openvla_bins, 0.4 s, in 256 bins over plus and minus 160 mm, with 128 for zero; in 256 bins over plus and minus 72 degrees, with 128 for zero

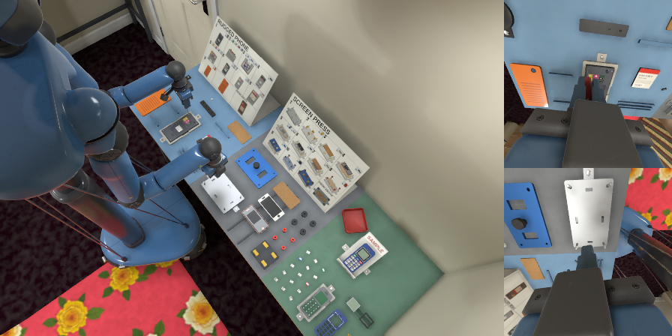R -141 23 1377, 0 41 91, -68 67 -30, 0. L -297 -290 1551, 0 40 92, 56 76 -33, 14. Base. Camera 1407, 0 -40 -92

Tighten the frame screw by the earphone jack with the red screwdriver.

128 128 128 128 128 128 1 127 128 128 128 94 51 1 128 128 128
